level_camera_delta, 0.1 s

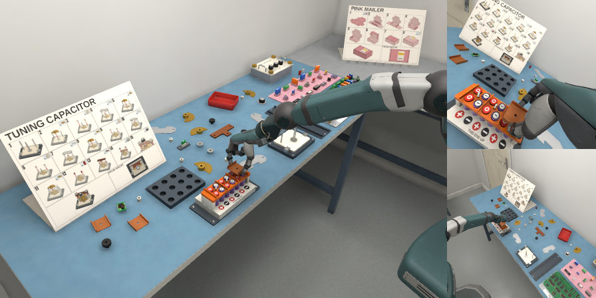R 63 692 834, -14 98 -17, -74 1 67, 25, tips 14 19 124, 15 73 126, 6 45 64. Base. Camera 797, 2 60 80, 100 -3 0

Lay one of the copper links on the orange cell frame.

R501505500499500499486t500511498i501489498m500500500 B500500500
